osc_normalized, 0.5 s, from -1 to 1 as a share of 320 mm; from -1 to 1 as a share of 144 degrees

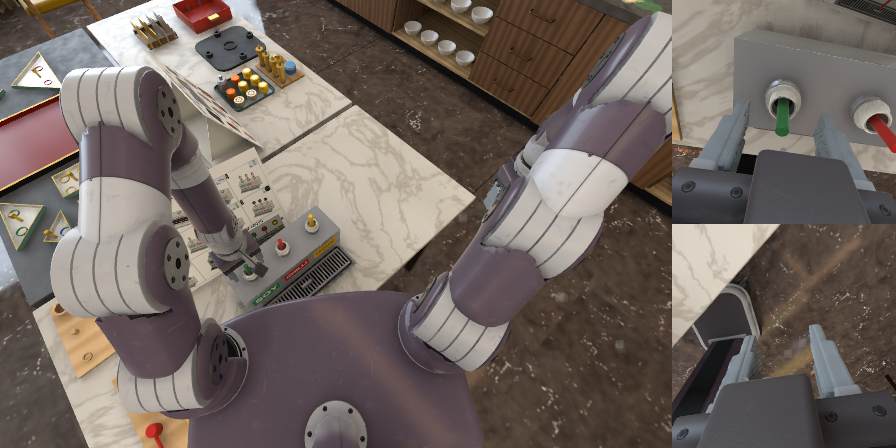R 331 -457 1069, -1 0 -100, 1 -100 0, 48. L 299 173 961, 0 1 -100, 54 -84 -1, 64. Base. Camera 6 -11 1694, 46 -7 -89, -15 -99 0

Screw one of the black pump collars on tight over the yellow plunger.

[0.000, 0.000, 0.000, 0.000, 0.000, 0.000, -0.03, -0.033, 0.040, 0.110, 0.000, 0.000, 0.033, -0.37, 0.000, 0.000, 0.000]
